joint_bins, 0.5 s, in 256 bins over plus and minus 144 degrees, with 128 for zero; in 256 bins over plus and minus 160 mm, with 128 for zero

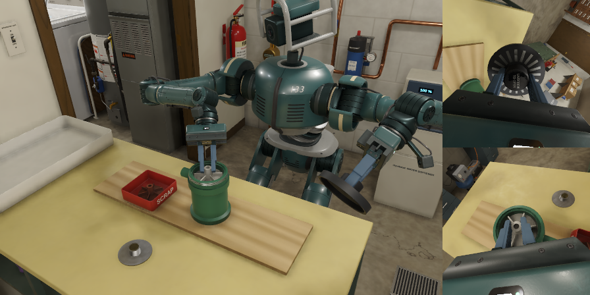R joints 93 37 -78 115 -117 66 49, 514 -27 169, 62 43 -65, 56 -83 -1, 20. L joints 129 77 -104 103 -78 58 115, 528 349 265, 73 -34 -60, 66 12 74, 46. Torso joints 249. Base. Camera 1172 463 730, -71 -48 -52, -54 84 -4

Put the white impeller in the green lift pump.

128 128 128 128 128 128 128 105 128 128 128 128 128 128 128 85 128 128 128 128
